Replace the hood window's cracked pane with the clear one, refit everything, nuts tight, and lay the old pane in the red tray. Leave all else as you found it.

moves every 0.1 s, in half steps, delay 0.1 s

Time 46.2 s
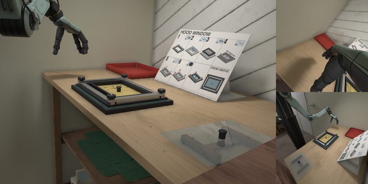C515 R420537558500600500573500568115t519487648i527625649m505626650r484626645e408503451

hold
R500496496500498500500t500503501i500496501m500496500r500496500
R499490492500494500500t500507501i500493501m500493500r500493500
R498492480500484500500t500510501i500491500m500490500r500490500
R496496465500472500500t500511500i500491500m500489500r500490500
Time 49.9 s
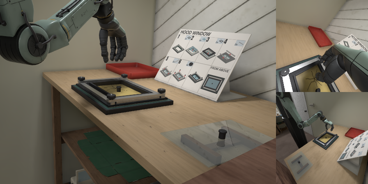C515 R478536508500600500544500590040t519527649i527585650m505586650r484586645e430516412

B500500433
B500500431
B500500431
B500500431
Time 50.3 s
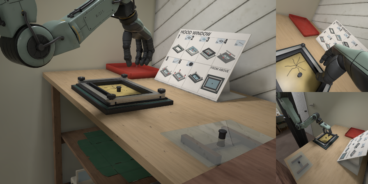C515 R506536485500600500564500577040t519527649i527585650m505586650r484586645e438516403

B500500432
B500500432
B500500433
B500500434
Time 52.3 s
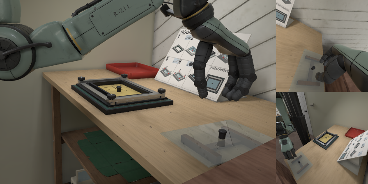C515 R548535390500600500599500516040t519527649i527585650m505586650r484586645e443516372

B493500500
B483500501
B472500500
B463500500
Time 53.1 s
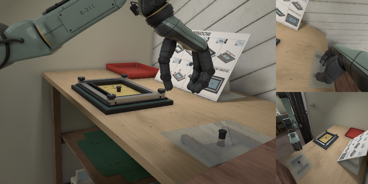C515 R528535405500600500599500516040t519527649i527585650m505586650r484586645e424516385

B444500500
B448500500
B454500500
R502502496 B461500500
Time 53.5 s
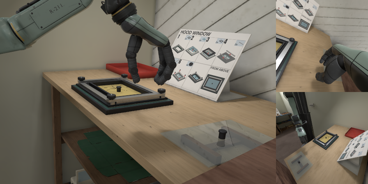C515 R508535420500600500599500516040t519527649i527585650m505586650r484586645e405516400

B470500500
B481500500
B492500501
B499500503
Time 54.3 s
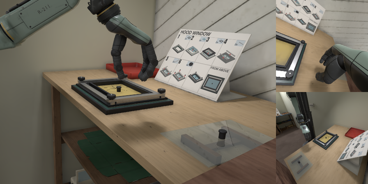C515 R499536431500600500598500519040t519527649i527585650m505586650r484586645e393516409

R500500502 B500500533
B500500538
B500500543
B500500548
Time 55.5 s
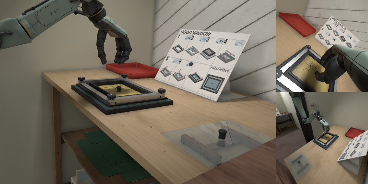C515 R473535502500600500577500564040t519527649i527585650m505586650r484586645e392516432

B500500568
B500500567
B500500566
B500500564
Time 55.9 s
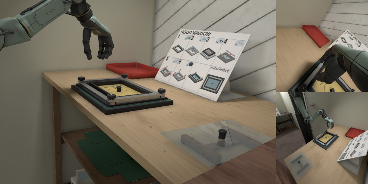C515 R455535523500600500564500577040t519527649i527585650m505586650r484586645e389516439

B500500562
B500500559
B500500555
B500500551
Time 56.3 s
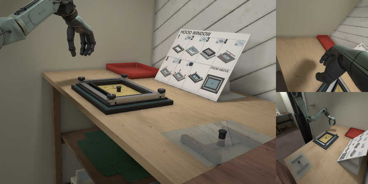C515 R433535541500600500548500587040t519527649i527585650m505586650r484586645e384516446

B500500547
B500500543
B500500538
R502500498 B500500532
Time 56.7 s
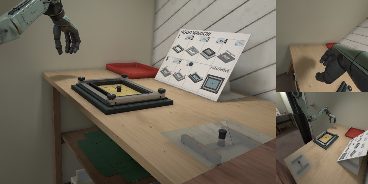C515 R415535552500600500536500593040t519527649i527585650m505586650r484586645e379516451

B500500526
B500500520
B500500514
R502500500 B500500508
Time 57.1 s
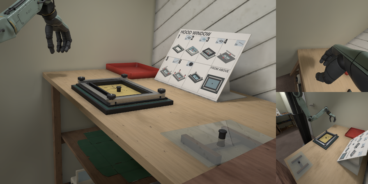C515 R405535556500600500528500596040t519527649i527585650m505586650r484586645e376516453

hold
hold
hold
R509502489500506500500
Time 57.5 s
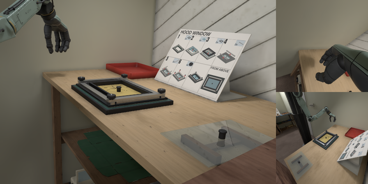C515 R404535557500600500528500596040t519527649i527585650m505586650r484586645e376516453

R518504478500512500500
R532508461500522500500
R546510448500530500500
R550514441500532500500
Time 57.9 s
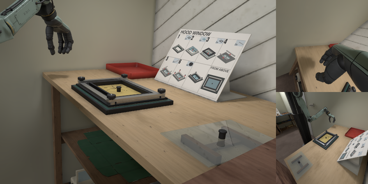C515 R409537550500600500540500592040t519527649i527585650m505586650r484586645e375517450

R552514441500532500500
R552514441498534500500
R550512441498534498500
R550514441498534498500
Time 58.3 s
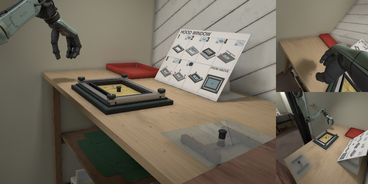C515 R422540535500600500564500577040t519527649i527585650m505586650r484586645e373519439

R550514441498534500500
R550514441498534500500
R552512441500534498500
R552512441500532498500
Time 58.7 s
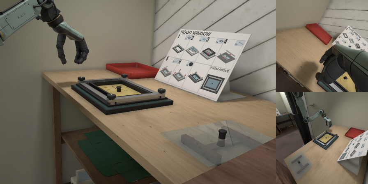C515 R432543524499600500580500560040t519527649i527585650m505586650r484586645e371520434

R550512443498532500500
R544514448498530500500
R537516458498526498500
R523520474498514498500
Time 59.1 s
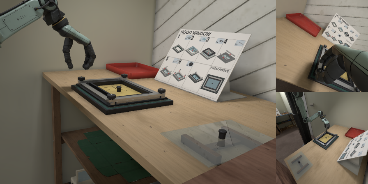C515 R442546511499600501592500539040t519527649i527585650m505586650r484586645e370520431

R509522491
R502516500
hold
R498500500
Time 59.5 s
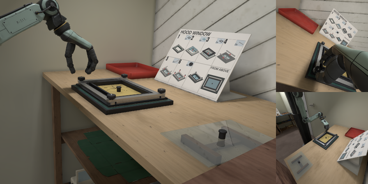C515 R445550509500600500593500536040t519527649i527585650m505586650r484586645e369520429

hold
hold
hold
R504512502500502500500
R508522505
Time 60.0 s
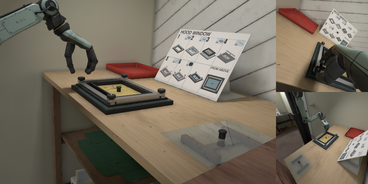C515 R445550509500600500593500536040t519527649i527585650m505586650r484586645e369520429

R506528503
R501528494
R497516470506500503500
R493504453510500503500
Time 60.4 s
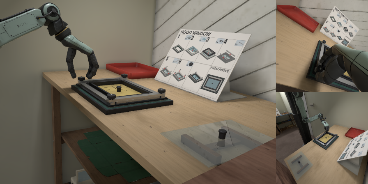C515 R445555509500600500594500535040t519527649i527585650m505586650r484586645e368520428

R481500490508500503500
R469500545
R466502579i501495499
R470502581i501492499
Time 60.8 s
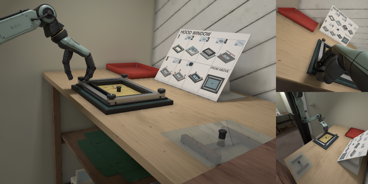C515 R442555508498600505594500535044t519527649i527592651m505587650r484586645e365520425

R500500554i500498500m501493499
R532500519m500498500
R548498479i500501500
R547498451i500501500
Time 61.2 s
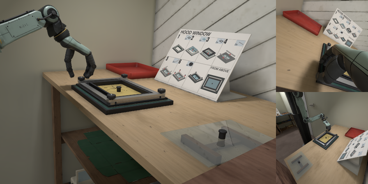C515 R442556519498600504594500535039t519527649i527585650m505585650r484587646e371520433

R535498435
R517500429
R492500443t494505499
R465500472
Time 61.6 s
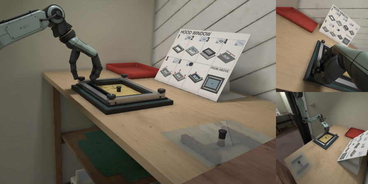C515 R450556506497600505594501535043t521524649i527586650m505585650r484586646e368520428

R454500517t500501500
R458502556
R464502581
R472502580i500493499
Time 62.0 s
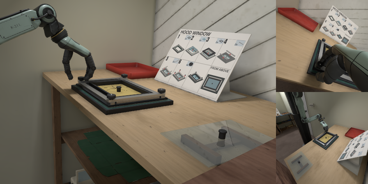C515 R442555508498600505594500534043t519527649i527591651m505587650r484586646e365520425

R501500552i500498499
R532500519
R548498481i500501500
R547500451
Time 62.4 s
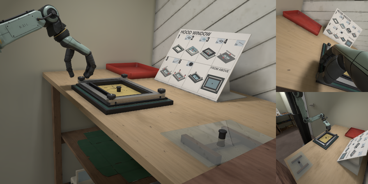C515 R442556519498600504594500535040t519527649i527585649m505586650r484587646e371520433

R535500433
R519500430
R492500443t494505499
R463500472
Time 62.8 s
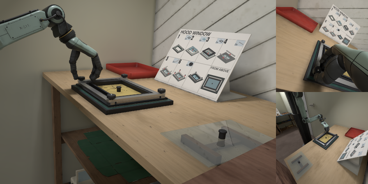C515 R450556505498600505594501535042t520525649i527586650m505586650r484586646e366520426

R454500517
R460500556
R464500579
R470502579i501493499
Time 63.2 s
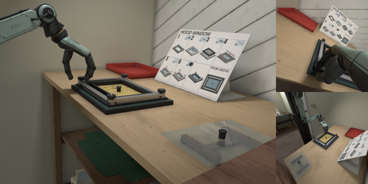C515 R442555508498600505594500535043t519527648i527591650m505586650r484586646e365520425

R500502554i500498500
R532500521
R548498481i500501500
R547500451
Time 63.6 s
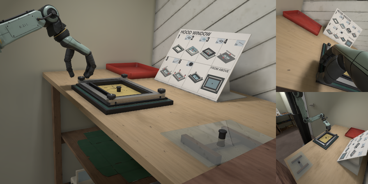C515 R442556519498600504594500535039t519527648i527585650m505586650r484587646e371520433

R535500433
R519500430
R492498443
R465500470
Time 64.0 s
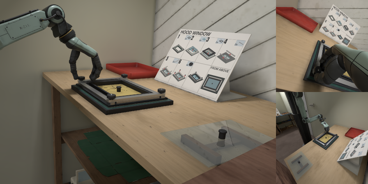C515 R450556506497600505594501535043t521524649i527586650m505586650r484586646e368520428

R454502517
R458500556
R464500579
R472502580i500493500
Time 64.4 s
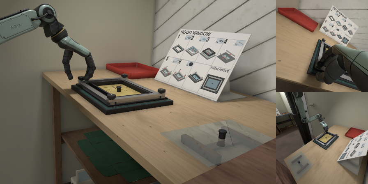C515 R441555510499600505594500534044t519527648i527588650m504591651r484586646e367520427

R500500554i500498500m501493498
R532500519m500498499
R548500481i500501500
R547500451m500501500
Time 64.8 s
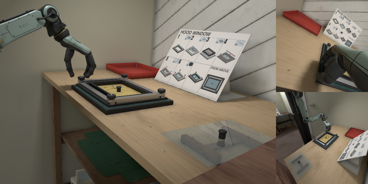C515 R442555519498600504594500535039t519527648i527585650m505585649r484587646e371520433

R535498433
R519498430
R492500443
R463500470
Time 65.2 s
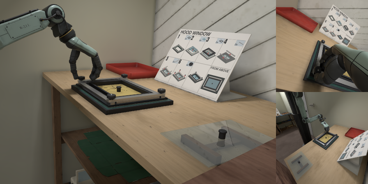C515 R450555505498600505594501535041t520525649i527586650m505586649r484586646e366520426

R454500517
R460502556
R464502581
R470502581i500493499
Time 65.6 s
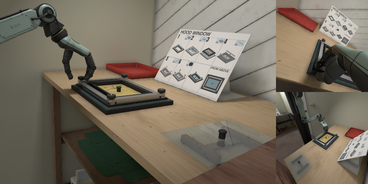C515 R442555510499600505594500534044t519527648i527589650m504591650r484586646e367520427

R500500554i500498500m501493499
R534500520m500498500
R548498479
R547500451
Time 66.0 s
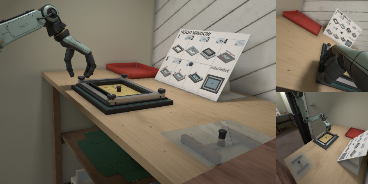C515 R442555519498600504594500535039t519527648i527585650m505585650r484587646e371520433

R535500433
R517500429
R492500443
R465500472
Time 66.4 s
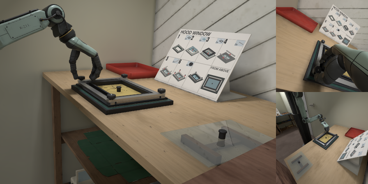C515 R449555505498600505594501535041t520526649i527585650m505585650r484586646e366520426

R454500517
R458500556
R464500579
R472502580i500493499
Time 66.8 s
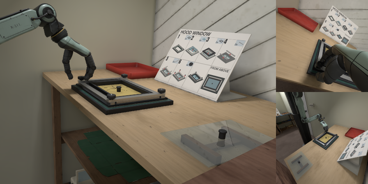C515 R441555510499600505594500534044t519527648i527588650m504591651r484586646e367520427

R500502554i500499500m501493499
R532500521m501498500
R548498481
R547500451m500501500
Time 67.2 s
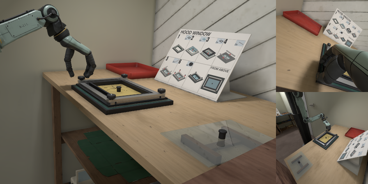C515 R444555519498600504594500535040t519527648i527585650m505585650r484587646e371520433

R535500433
R519500434
R493500473494500495500
R470502519490500495500
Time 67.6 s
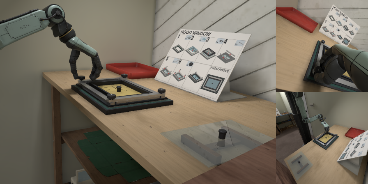C515 R449555506498600504594501535041t519525649i527585650m505586650r484586646e368520428

R475502528492500497500
hold
R498500502
R498500498500500500500
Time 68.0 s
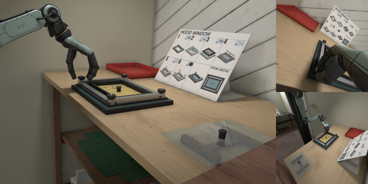C515 R446556510500600500594500535040t519527648i527585650m505586650r484586646e368520429

hold
Rt500501500i500497500m500498500r500498500
Rt500504500i500494500m500495500r500495500
Ri500494500m500495500r500495500
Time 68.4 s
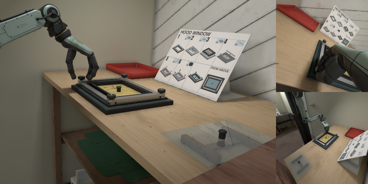C515 R445556510500600500594500535038t519527648i527584650m505585650r484585646e368520429

Rt500504500i500494500m500495500r500495500
Rt500503500i500494500m500495500r500495500
Rt500503500i500494500m500495500r500495500
Rt500504500i500494500m500495500r500495500
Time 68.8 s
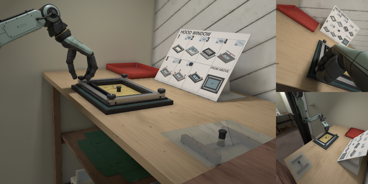C515 R445556509500600500594500535027t519532648i527576650m505578650r484579646e368520429

Rt500504500i500499499m500495500r500495500
Rt500499500m500495500r500495500
Rt500502500i500495499m500499500r500494500
Rt500506499i500492499m500499499r500495500
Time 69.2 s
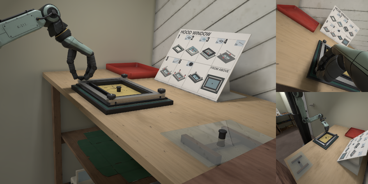C515 R445555510500600500594500535023t519533649i527576650m505574651r484572646e368520429

Rt501509498i500491498m500498498
R500500500500496500500t501509498r500498500
R498500500500474500500
R498498498500452500500
